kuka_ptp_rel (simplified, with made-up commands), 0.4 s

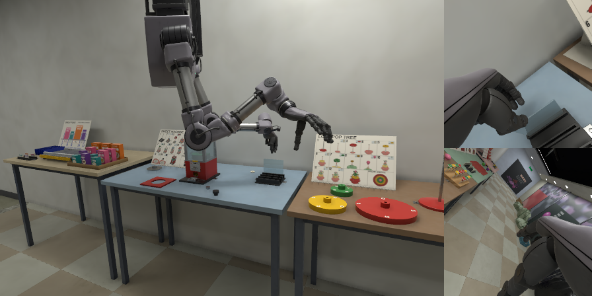R joints 5 12 122 146 92 -150, 480 -354 354, 5 -39 -92, 70 -64 31, 96, tips 15 -12 123, 26 105 124, 5 106 125, -16 106 122, -40 102 103. L joints 14 3 73 -29 -68 64, 524 373 175, -1 -3 -100, -54 -84 3, 18, tips 14 -30 124, 22 -63 126, 5 -63 125, -11 -40 66, -27 -37 59. Torso joints 694. Base. Camera 139 -1209 524, 4 98 -20, 100 -5 -4

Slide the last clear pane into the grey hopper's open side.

L: PTP_REL {A1 0.50, A2 -0.18, A3 -1.28, A4 -0.83, A5 0.00, A6 1.25}
L: GRIP(17.7)
